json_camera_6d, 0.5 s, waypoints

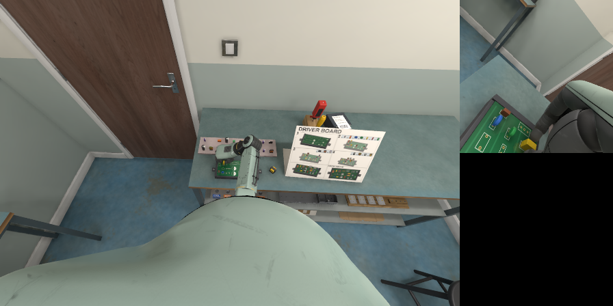R -35 46 1022, -5 38 93, -99 -15 1, 4, tips 20 39 148, 21 73 150, 8 51 84, -14 49 75. Base. Camera 936, 0 -54 -84
{"arm": {"position": [-0.035, 0.046, 1.022], "rotation": [-0.143, 0.914, -0.379, -0.988, -0.153, 0.006], "gripper": 0.004, "thumb": [0.020, 0.039, 0.148], "index": [0.021, 0.073, 0.150], "middle": [0.008, 0.051, 0.084], "ring": [-0.014, 0.049, 0.075]}, "base": [0.000, 0.000, 0.000]}

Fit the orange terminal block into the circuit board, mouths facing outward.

{"arm": {"position": [-0.035, 0.026, 1.010], "rotation": [-0.243, 0.894, -0.376, -0.970, -0.237, 0.062], "gripper": 0.004, "thumb": [0.019, 0.040, 0.149], "index": [0.020, 0.074, 0.150], "middle": [0.007, 0.052, 0.089], "ring": [-0.014, 0.049, 0.079]}, "base": [0.000, 0.000, 0.000]}
